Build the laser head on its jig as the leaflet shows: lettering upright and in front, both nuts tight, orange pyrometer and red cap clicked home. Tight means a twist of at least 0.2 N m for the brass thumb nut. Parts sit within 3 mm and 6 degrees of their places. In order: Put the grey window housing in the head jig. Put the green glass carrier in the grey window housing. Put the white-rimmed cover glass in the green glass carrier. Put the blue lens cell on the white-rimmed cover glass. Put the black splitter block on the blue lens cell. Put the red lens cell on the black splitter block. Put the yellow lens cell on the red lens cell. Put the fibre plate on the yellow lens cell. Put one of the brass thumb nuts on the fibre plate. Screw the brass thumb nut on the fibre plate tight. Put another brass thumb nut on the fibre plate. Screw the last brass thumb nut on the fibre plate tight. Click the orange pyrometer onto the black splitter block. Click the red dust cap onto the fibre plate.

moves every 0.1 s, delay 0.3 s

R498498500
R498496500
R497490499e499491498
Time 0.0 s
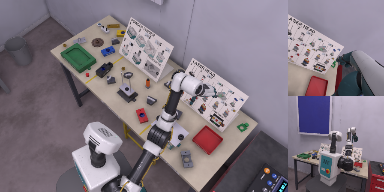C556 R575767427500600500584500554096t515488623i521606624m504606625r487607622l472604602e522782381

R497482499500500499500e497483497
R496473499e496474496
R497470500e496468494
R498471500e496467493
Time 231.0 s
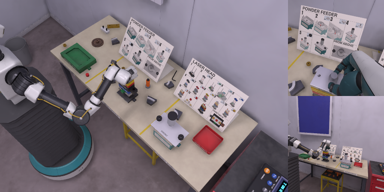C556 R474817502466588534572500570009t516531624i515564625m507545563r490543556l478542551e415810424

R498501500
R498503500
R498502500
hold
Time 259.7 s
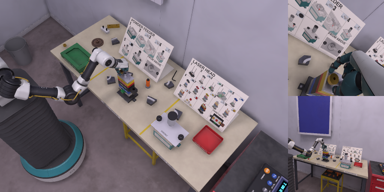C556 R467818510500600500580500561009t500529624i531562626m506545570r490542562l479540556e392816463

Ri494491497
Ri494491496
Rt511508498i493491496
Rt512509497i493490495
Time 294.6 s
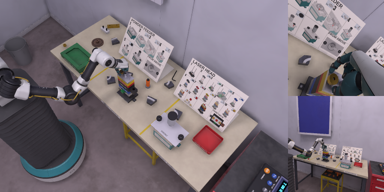C556 R467818510500600500580500560010t501528625i531563626m506545570r490542562l479540556e392817463

Ri494491497
Rt511507499
Rt511508498i493491496
Rt512508497i493492496
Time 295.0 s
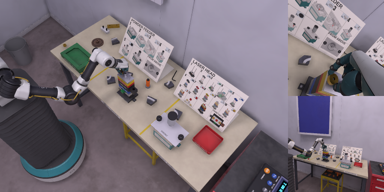C556 R467818510500600500580500560002t503534625i529557626m506545570r490542562l479540556e392817463

Rt514509497i493491496
Rt515510497i494490496
Ri495490496
Rt514512497i496489496
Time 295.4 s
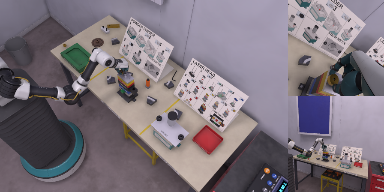C556 R467818510500600500579500561006t505531624i523560626m506545570r490542562l479540556e392817463

Rt509512497
Rt508507498i498493498
Rt507499499i498501499
Rt508495500i498505500
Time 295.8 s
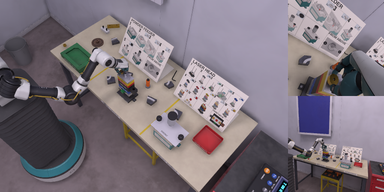C556 R467818510500600500579500561009t510529624i517562626m506545570r490542562l479540556e392817463

hold
Rt502497500
Ri500501500
Rt499499500i501501500
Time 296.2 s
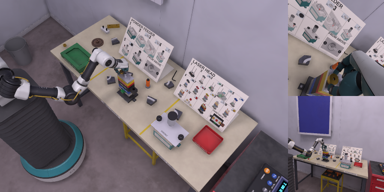C556 R467818510500600500580500561015t516525624i515566626m506545570r490542562l479540556e392817463

Rt500501500i500501500
Rt499501500m500500502r500499501l500499501
Rt498501501i499501500r500498504l500500502
Rt498500501i500502500m500500502l500500502
R498498500500496500500t499499500i500502500m500500502l500500502
R498498500500491500500i500502500
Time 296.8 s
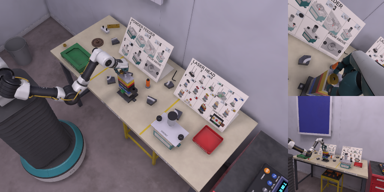C556 R467818510500600500580500560017t517524624i515568626m506544571r490542563l479540557e392817463

R499498499500486499500l500499501
R499499500500483499500m500499501
R499499500500482500500
R498498500500482500500
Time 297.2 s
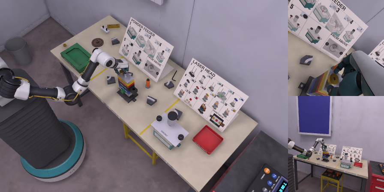C556 R467818510500600500575500567019t515524624i515570626m506544573r490540566l478540559e393816462

R498498500500482500500
R498498500500482500500
R499498500500482500500
R499498499500483500500
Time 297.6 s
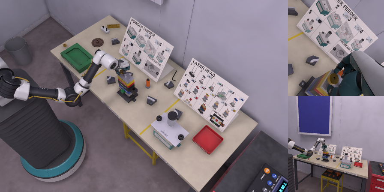C556 R467819510500600500553500585019t515523624i515571626m506543574r490540566l478539560e396813458

R498498500500483500500
R498499500500485500500
R498498500501487500500
R498498499500489500500
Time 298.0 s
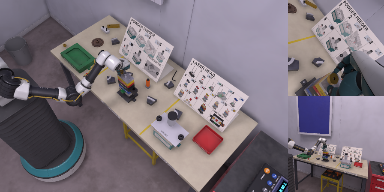C556 R467819510500600500533500594019t515523624i515571626m506543574r490540566l478539560e399810457

R498498500500492500500
hold
hold
hold
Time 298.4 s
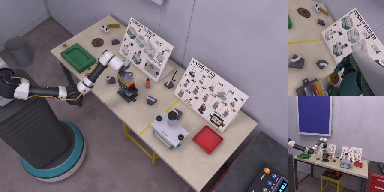C556 R467819510500600500516500599019t515523624i515571626m506543574r490540566l478539560e401806457

Rt500504500i500494500
hold
R499498499t500504500i500494499
Rt500504500i501493499
Ri500498499
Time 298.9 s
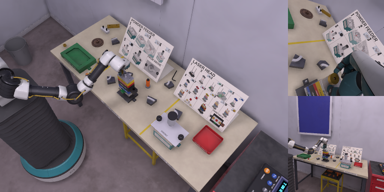C556 R467819510500600500514500599016t515525624i515568626m506543574r490540566l478539560e401806458

Rt499500500
Rt500509498i501489497m500500499r500500499l501500499
R498498500t501518494i503479493m500500497r500500497l501500497
Rt502524491i504474490
Rt503523492m500500497r500500497
Rt504524492i505475491m500500497r500500497l501500498
Rm500500497l501500498
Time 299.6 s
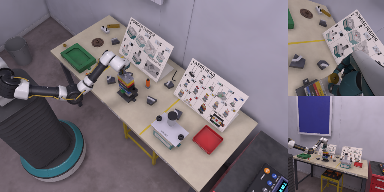C556 R467819510500600500514500599010t515529624i515565625m506544572r490540564l479539558e401806458

Rm500500497r500500497l500500498
Ri499475490m500500497r500500497l500500498
R497498500500507500500
R497498500500518499500m500500497r500501497l500501498
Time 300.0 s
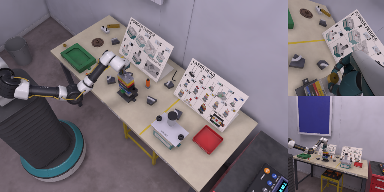C556 R467819510500600500515500599008t516530624i522563626m506544568r490540561l479539555e401806458

R499498499500526499500
R500498499500529500500t507524491i504476490m500500497l500501498
R501498499500530500500
R500498499500531500500m500501498r499501499l500501499
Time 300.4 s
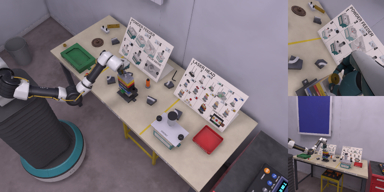C556 R466819510500600500529500596009t513530624i515564625m507544565r491540558l479540553e400808457

R500497499499531499500
R500497499499530499500
R499497498499523499500t509525491i504477491r500502499
R499497498500513500500
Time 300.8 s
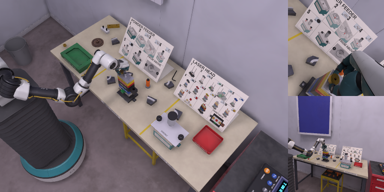C556 R467819510500600500569500573010t512529624i515563625m507544563r490541557l478541551e394816460

hold
Rt512525491i504478492
hold
R498498500500500500500
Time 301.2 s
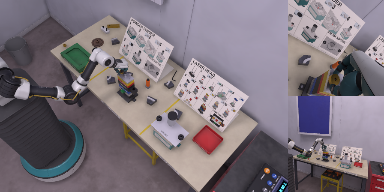C556 R467819511500600500582500558010t511529624i515563625m507545562r490543556l478541551e392817464

hold
hold
hold
Rt510520493i502481493
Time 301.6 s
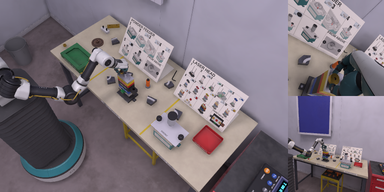C556 R467819510499600500581500558010t512529624i517563625m507545562r490543556l478541551e392817464

Rt504508498i500493498
Rt500499500i500501500
Rt500497500i500503500
Rt501495500i500505500
Rt503495500i499506500m500499505r500499502l500499503
Ri498505500m500498507r500498506
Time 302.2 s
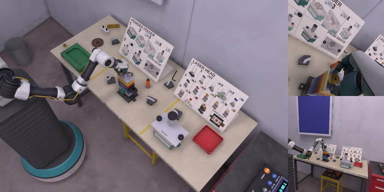C556 R467819510499600500581500558012t511527624i517565625m507545562r490543556l478541551e392817464

Ri498502500m500499509r500499504l501497504
Rt501500501m500500506r500497504l501499504
R499498499m500501505r500498504l500500503
R499497498499501499500m500500502l500500503
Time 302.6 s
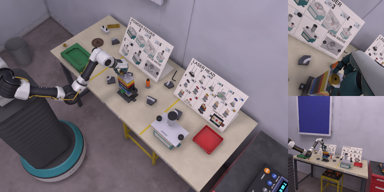C556 R467819511499600500582500558019t514522624i516571625m507543568r490541559l478540554e392817464

Rm500500502
Rr500500502
R499498500r500501501l501500501
Rr500501501
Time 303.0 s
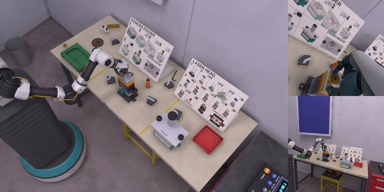C556 R467819510500600500582500557019t514522625i515571625m507543573r490539564l478540557e392817464

Rr500501501l500500501
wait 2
R498488500t501497500i500503500
R497479501
R491477508500498500500
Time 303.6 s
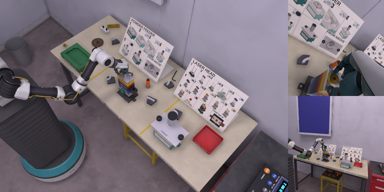C556 R467819510500600500582500557019t514523625i515571625m507543574r490540566l478539559e392817464

R483486516500497500500
R476503524500495500500
R472518528500494500500
R470527530500494500500
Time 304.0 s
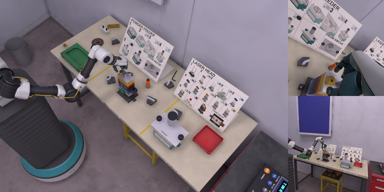C556 R464812513500600500581500559024t515520625i515574625m507543574r490540566l478539559e392814468

R469528530500494500500
R470528530500494500500
R472529528500494500500
R478531522500495500500
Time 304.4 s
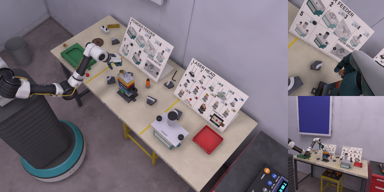C556 R454820523500600500577500564024t515520625i515574625m507543574r490540566l478539559e385820474

R485532514500497500500
R492530506
R497526502
R498516500
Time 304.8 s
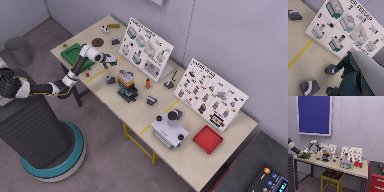C556 R444835534500600499571500570024t515520625i515574625m507543574r490540566l478539559e372828479

hold
hold
hold
hold
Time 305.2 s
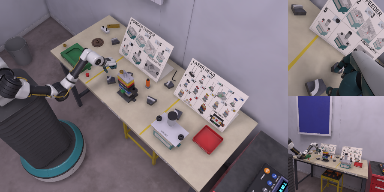C556 R444843534500600499571501570024t515520625i515574625m507543574r490540566l478539559e369830478

B500501501
B499505508
B498513520
B496523534
R496497503500499499500 B494532547
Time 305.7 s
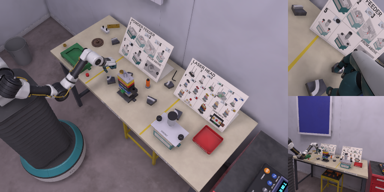C556 R443842535500600500571500570024t515520625i515574625m507543574r490540566l478539559e369831478

R495497503 B493539558
B492544566
B491546570
B490547572
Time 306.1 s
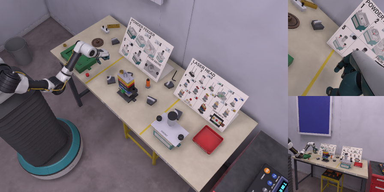C556 R421842563500600500559500580024t515520625i515574625m507543574r490540566l478539559e355831496

B490546569
B491543565
B493538557
B494530546
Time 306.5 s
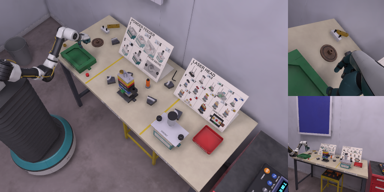C556 R381842599501600500541500591024t515520625i515574625m507543574r490540566l478539559e331831519

B496522534
B498513520
hold
hold
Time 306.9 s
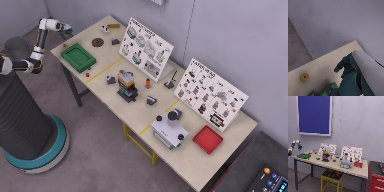C556 R349842617501600500527500596024t515520625i515574625m507543574r490540566l478539559e312831531

hold
hold
hold
hold
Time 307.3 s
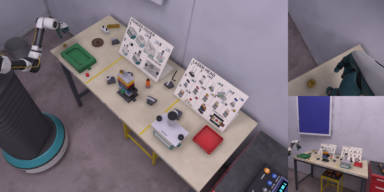C556 R347843618500600500526500597024t515520625i515574625m507543574r490540566l478539559e310831532

hold
hold
hold
R499513501
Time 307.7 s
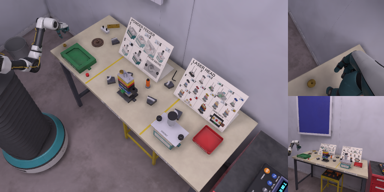C556 R347842619500600500526500597024t515520625i515574625m507543574r490540566l478539559e310831532

R498526503
R496532501
R495526499
R496515498
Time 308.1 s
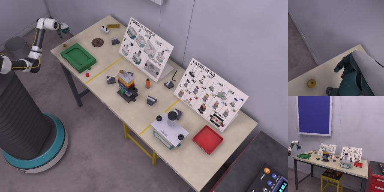C556 R347848619500600500526500597024t515520625i515574625m507543574r490540566l478539559e310832531

R498505499
hold
hold
hold
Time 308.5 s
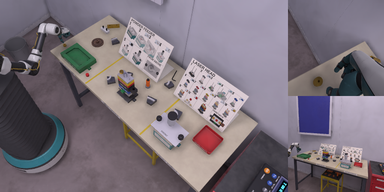C556 R346855619500600500526500597024t515520625i515574625m507543574r490540566l478539559e308834528

R494511499
R490523499
R488530499500500501500
R491526500
R494522500
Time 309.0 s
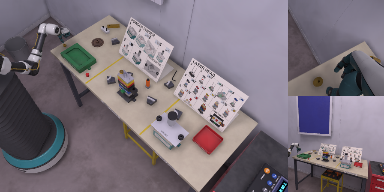C556 R345858619500600500526500597024t515520625i515574625m507543574r490540566l478539559e306835527

R497516499
R499508499
hold
hold
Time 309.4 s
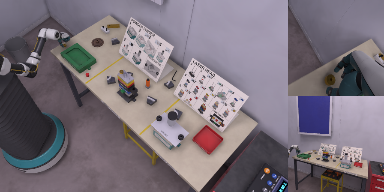C556 R342868619499600500526500597024t515520625i515574625m507543574r490540566l478539559e304837525

hold
Rt500507500i500495500
hold
Rt500507500i500495500
Rt500506500i500495500
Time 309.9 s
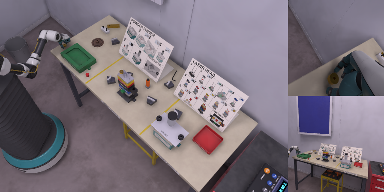C556 R342871619499600500526500597022t515521625i515573625m507543574r490540566l478539559e304837525

Rt500505500i500495500
Rt500505500i500495500
Rt500503499i500497499
Rt500507498i501493498m500500499r500500499l501500499
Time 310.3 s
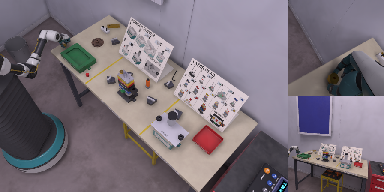C556 R342871619499600500526500597012t515528625i515567626m507543574r490540566l478539559e304837525

Rt500511496i501489497m500500497r500500497l501500497
Rt501512496
Rt501512497i501488497m500500497r500500497
Ri502488497m500500497r500500497l501501497
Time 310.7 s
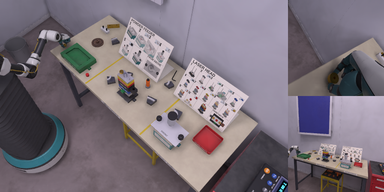C556 R342871619499600500526500597010t515529625i515566625m507543573r490540565l479539559e304837525

Rm500500497
Rt502512497m500500497r500500497
Rm500500497r500500497l500500498
R498496500
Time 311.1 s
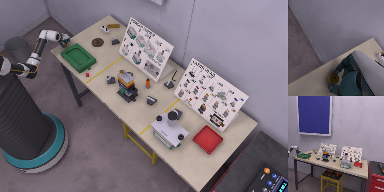C556 R342871619499600500526500597010t515530624i515565625m507543569r490540561l479540555e304837525

R499487500m500500497r500501497l500500498
R499474499
R500461499
R499451499m500501498r499501499l500501499
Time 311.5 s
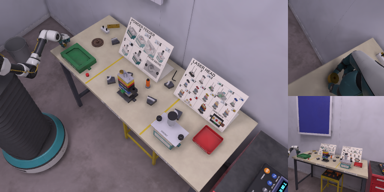C556 R342869619499600500526500597010t515530624i515565625m507544566r491540558l479540553e304837525

R499445500
R498443500
R499442499r500502499l500501499
R499442499
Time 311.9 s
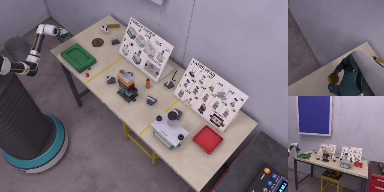C556 R342852619500600501526500596010t515530624i515565625m507544564r490541557l479541551e305834529

R499442499
R499442500
R499446499
R499452499
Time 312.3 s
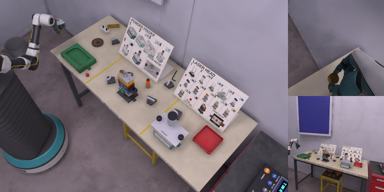C556 R342832619500600500526500596010t515530624i515565625m507545563r490543556l478542551e307829536

R503460498500501500500
R507468497
R506481498
hold
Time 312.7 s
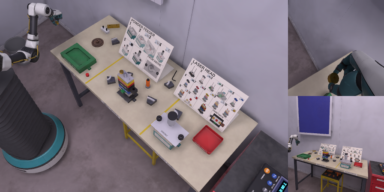C556 R342812619500600501526500596010t515530624i515565625m507545563r490543556l478542551e310819545

hold
R498498499
hold
B500498497
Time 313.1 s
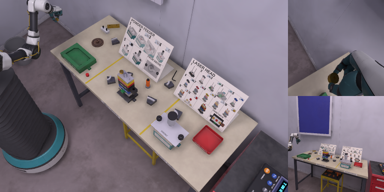C556 R345806619499600500527500596010t515530624i515565625m507545563r490543556l478542551e313814548

B500491489
B500482478
B500473466
B499465455
B499458447
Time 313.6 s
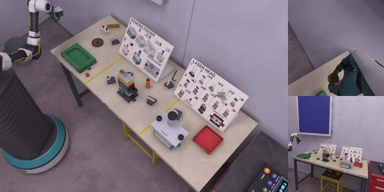C556 R351805615500600500530500595010t515530624i515565625m507545563r490543556l478542551e318814544

B499453441
B498449436
B498449435
Rt503512497 B498448434
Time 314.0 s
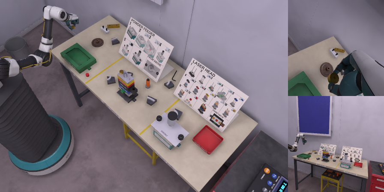C556 R382806595500600500543500590010t515530624i515565625m507545563r490543556l478542551e336814533

B498451438
B498455443
B499460449
B499468458
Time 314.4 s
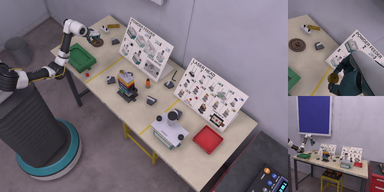C556 R426806554499600501561500579010t516530625i515565625m507545563r490543556l478542551e369814501

B499475468
B500485481
B500494492
hold
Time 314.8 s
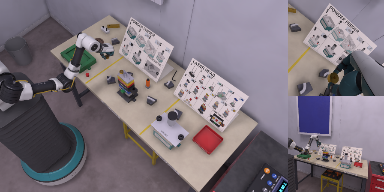C556 R447806525499600501571500570010t516530625i515565625m507545563r490543556l478542551e383814481

hold
hold
hold
hold
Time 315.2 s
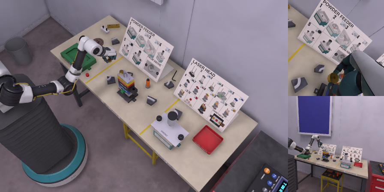C556 R448805523500600500572500569010t516530625i515565625m507545563r490543556l478542551e384814478

hold
hold
hold
hold
